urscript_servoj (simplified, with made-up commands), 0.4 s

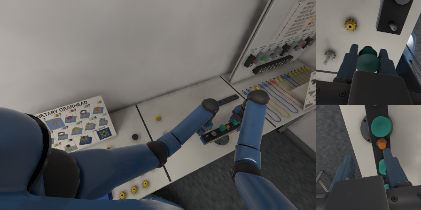R joints 4 33 79 0 -111 -136, 618 -249 228, 1 0 -100, 74 68 1, 51. L joints -32 33 69 0 -102 -16, 548 -71 179, 0 0 -100, -74 -67 0, 36. Torso joints 838. Base. Camera 102 26 908, 59 20 -78, 32 -95 0
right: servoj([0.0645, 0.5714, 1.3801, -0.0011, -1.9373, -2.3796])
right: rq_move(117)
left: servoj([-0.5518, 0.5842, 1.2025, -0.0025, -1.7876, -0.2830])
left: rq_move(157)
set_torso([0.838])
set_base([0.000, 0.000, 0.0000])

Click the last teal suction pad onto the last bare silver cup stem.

right: servoj([0.1182, 0.5831, 1.4044, 0.0006, -1.9650, -2.4328])
left: servoj([-0.6273, 0.6908, 1.0157, 0.0000, -1.7059, -0.1983])
left: rq_move(187)
set_base([0.000, 0.000, 0.0003])
